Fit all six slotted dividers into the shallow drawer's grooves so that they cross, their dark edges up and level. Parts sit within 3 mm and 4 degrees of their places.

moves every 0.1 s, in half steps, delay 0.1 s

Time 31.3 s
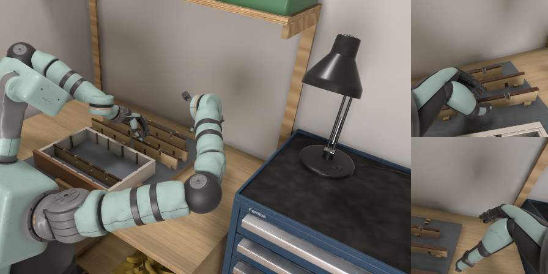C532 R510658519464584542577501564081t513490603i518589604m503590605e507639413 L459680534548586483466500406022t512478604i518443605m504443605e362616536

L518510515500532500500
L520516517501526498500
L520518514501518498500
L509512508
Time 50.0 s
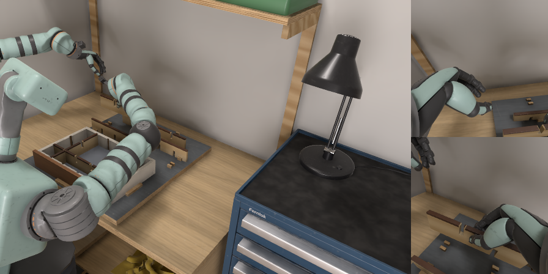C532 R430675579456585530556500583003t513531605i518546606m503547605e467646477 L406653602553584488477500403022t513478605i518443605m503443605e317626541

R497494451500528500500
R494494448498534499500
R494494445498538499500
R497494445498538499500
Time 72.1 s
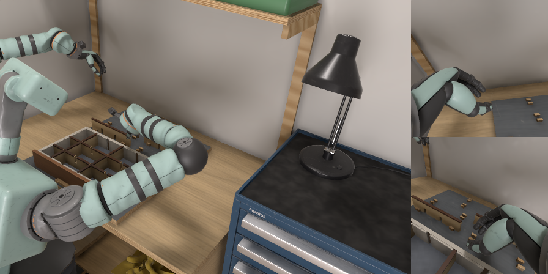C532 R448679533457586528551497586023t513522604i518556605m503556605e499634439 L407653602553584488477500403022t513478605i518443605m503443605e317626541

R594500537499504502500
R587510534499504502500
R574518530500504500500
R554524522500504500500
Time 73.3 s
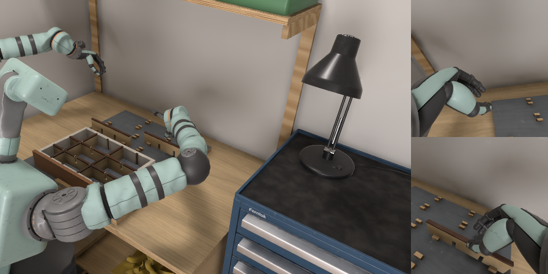C532 R480685546457586528555500584023t513522604i518556605m503556605e501642441 L406652602553584488477500403022t513478605i518443605m503443605e317626541

R490528502
R489532504
R489530504
R490526502
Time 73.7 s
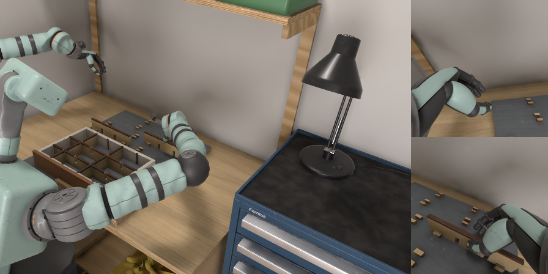C532 R478692548457586528555500584023t513522604i518556605m503556605e501645442 L407652602553584488477500403022t513478605i518443605m503443605e317626541

R492518501
R496510499
hold
hold
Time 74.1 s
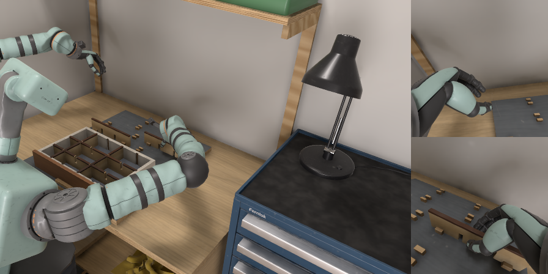C532 R477696548457586528555500583023t513522604i518556605m503556605e501647444 L406652602553584488477500403022t513478605i518443605m503443605e317626541

Rt500502500i500498500m500497500
Rt500504500i500496500m500495500
Ri500496500m500495500
Rt500503500i500495500m500495500
Rt500503500i500495500m500495500
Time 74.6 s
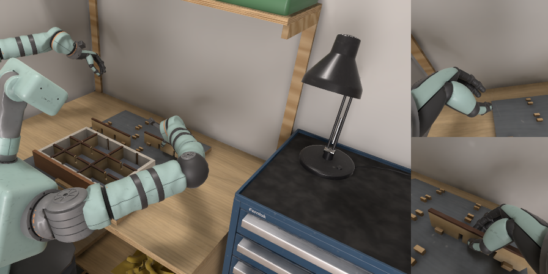C532 R477696548457586528555500584015t513525604i518553605m503552605e501647444 L406652602553584488477500403022t513478605i518443605m503443605e317626541

Ri500495500m500495500
Rt500503500i500495500m500495500
Rt500503500i500495500m500495500
Rt500503501i500495500m500499500
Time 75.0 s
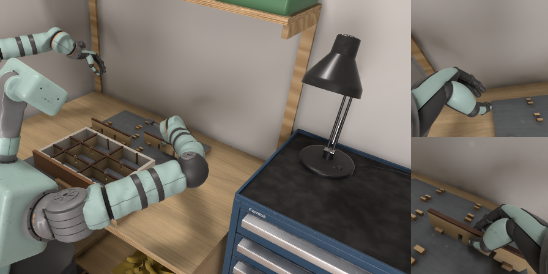C532 R477696548457586528555500584007t513527604i518547605m503546606e501647444 L407652602553584488477500403022t513478605i518443605m503443605e317626541

Rt500502500i500498499m500498499
Rt500507498i500496498m501497498
Rt501513495i499493496m501495497
R498496499t501513495
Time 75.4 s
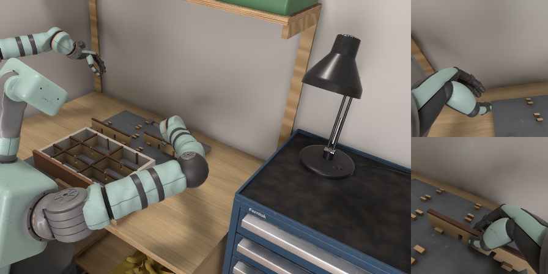C532 R477696548457586528555500584005t513528605i518545605m504545605e501647444 L406652602553584488477500403022t513478605i518443605m503443605e317626541

R498488499t501514495i499491497m500494498
R498478496
R498464496t501513496
R500450497
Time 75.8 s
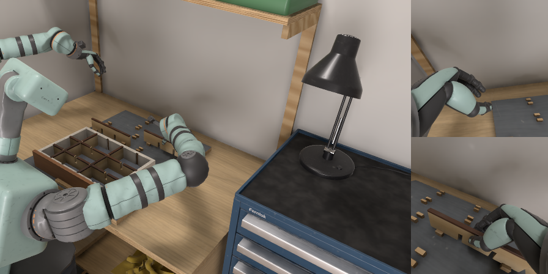C532 R477693548457586528555500584004t513529604i517545605m503545606e501646444 L407652602553584488477500403022t513478605i518443605m503443605e317626541

R500436497e492468501
R500430497
R500434497
R498446496
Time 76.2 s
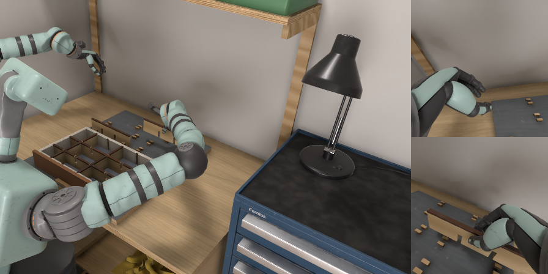C532 R477680548457586528555500583003t513529604i517545606m503545606e499640443 L406652602553584488477500403022t513478605i518443605m503443605e317626541

R500468497
R500488497
hold
hold
R490494484500506500500
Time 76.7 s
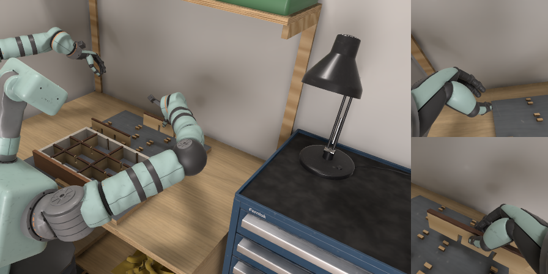C532 R477675548457586528555500584003t513529604i517545606m503545606e499637442 L407653602553584488477500403022t513478605i518443605m503443605e317626541

R480494470500514500500
R474494465500522500500
R473494464500530497500
R473494464500534497500
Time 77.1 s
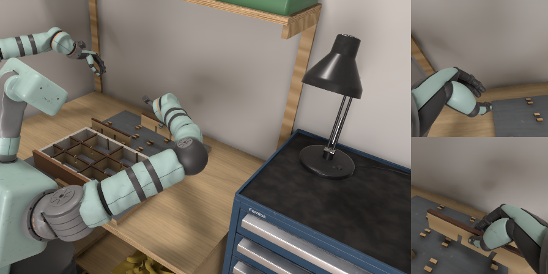C532 R474674544460586533563500578003t513529604i517545606m503545606e499634439 L407652602553584488477500403022t513478605i518443605m503443605e317626541

R471494463501536498500
R471496460498538499500
R471496460498538499500
R470496461498538499500
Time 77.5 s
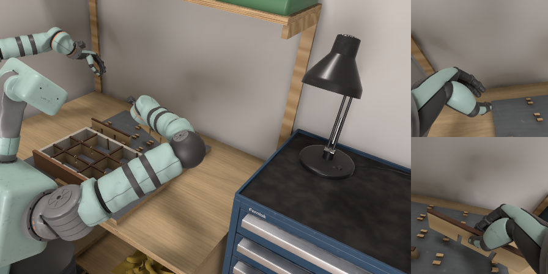C532 R468674536472586542582499558003t513529604i517545606m503545606e497627438 L407652602553584488477500403022t513478605i518443605m503443605e317626541

R470496461498538499500
R470498461497536497500
R468498463497536497500
R468498463498538499500
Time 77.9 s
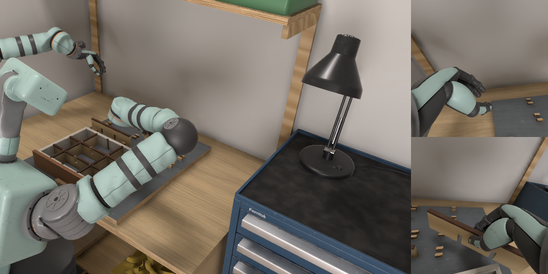C532 R462674528486586548594497533003t513529604i517545606m503545606e491620442 L406652602553584488477500403022t513478605i518443605m503443605e317626541

R470498461497538500500
R470498461496538499500
R470498461496538499500
R468498463496538499500
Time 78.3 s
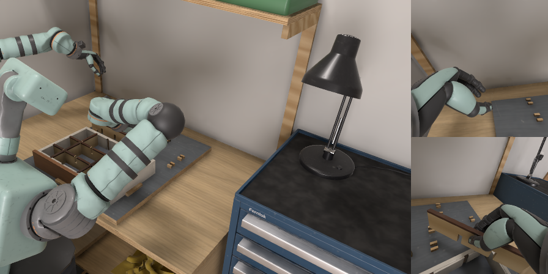C532 R457673522498587550600497509003t513529604i517545606m503545606e482614448 L406652602553584488477500403022t513478605i518443605m503443605e317626541

R468498463496538499500
R470498464497538500500
R471498463497538500500
R471498463497538500500
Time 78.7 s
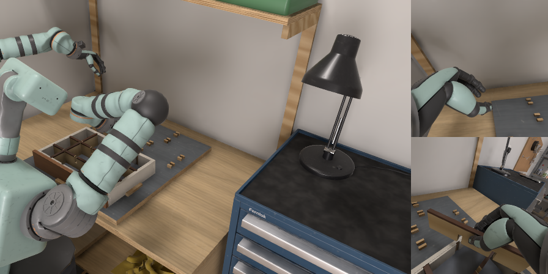C532 R451674514513587547598496480003t513529604i517545606m503545606e472610454 L406652602553584488477500403022t513478605i518443605m503443605e317626541

R470498464497536500500
R471504466497534500500
R474510468497528500500
R480516470498516499500
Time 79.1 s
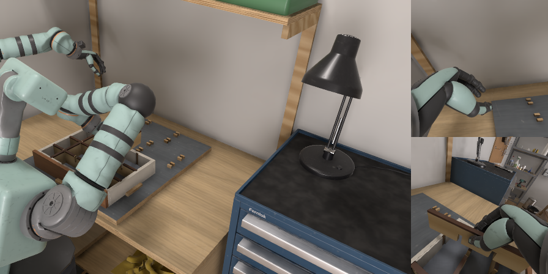C532 R444674506527588539587495451003t513529604i517545606m503545606e464609459 L406652602553584488477500403022t513478605i518443605m503443605e317626541

R485518474500506500500
R492510485499502502500
hold
hold
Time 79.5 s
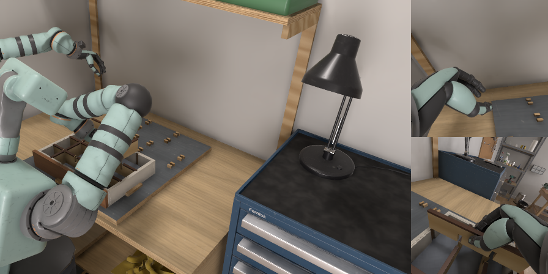C532 R441678501530588536583495444003t513529604i517545606m503545606e462611462 L406652602553584488477500403022t513478605i518443605m503443605e317626541

R500506497500500497500
R500514497
R500514497500500497500
R501512496
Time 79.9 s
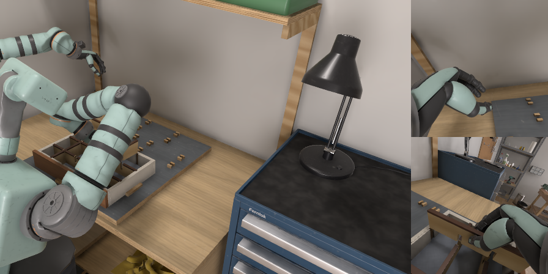C532 R441679501531588536583493444003t513529604i517545606m503545606e461612463 L406652602553584488477500403022t513478605i518443605m503443605e317626541

R501510496
R501506498503500500500
R501506498
R500506497501500498500
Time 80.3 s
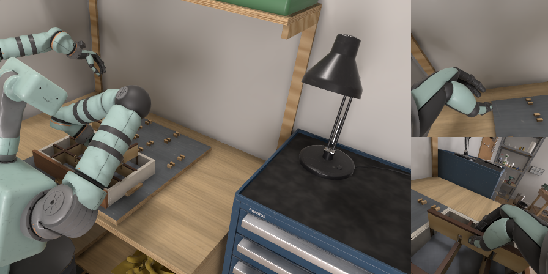C532 R441682501532588536583493444003t513529604i517545606m503545606e461613465 L406652602553584488477500403022t513478605i518443605m503443605e317626541

R498506496503500497500
R500504494
R501502496
hold
